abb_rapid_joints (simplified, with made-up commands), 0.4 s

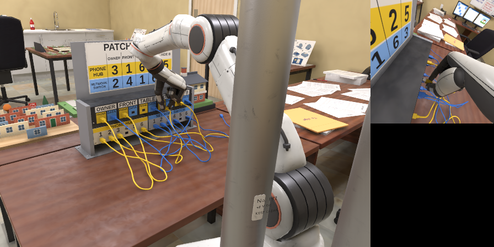R joints -15 38 66 -63 81 84, 808 62 154, 22 7 -97, 26 -96 -1, 0, tips 23 51 176, 23 81 178, 10 64 89, -14 62 79, -32 60 72. Torso joints 369. Base. Camera -305 305 508, 90 -26 -36, -27 -96 2
MoveAbsJ [-14.7,37.7,66.0,-62.6,80.6,83.6], v10, fine, tool0;
g_MoveTo 0.0;
Set_thumb [22.6,51.4,176.5];
Set_index [23.1,81.2,177.8];
Set_middle [9.7,64.1,88.7];
Set_ring [-14.4,61.7,78.9];
Set_little [-31.6,59.6,71.6];
Set_torso [369.4];
Set_base [0.0,0.0,0.0];

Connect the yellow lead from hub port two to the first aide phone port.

MoveAbsJ [-14.6,37.6,66.2,-62.5,80.2,83.9], v10, fine, tool0;
Set_thumb [23.6,61.2,173.5];
Set_index [24.1,73.2,174.8];
Set_middle [9.6,64.2,88.9];
Set_ring [-14.6,61.9,78.7];
Set_little [-31.0,59.5,71.7];
